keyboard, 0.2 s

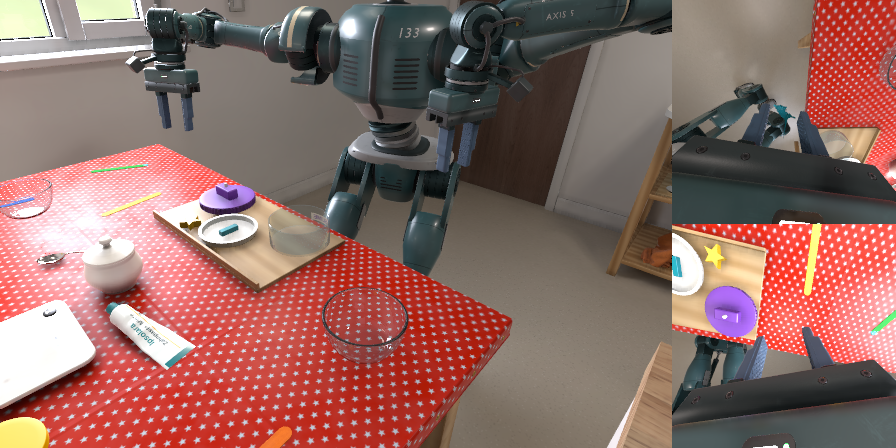R -368 274 944, -3 100 -9, -95 0 32, 50. L 201 253 659, 0 100 1, -85 0 -53, 40. Base. Camera 1196, 0 50 87, 100 0 0

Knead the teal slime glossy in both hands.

B -54 -14 -5.6
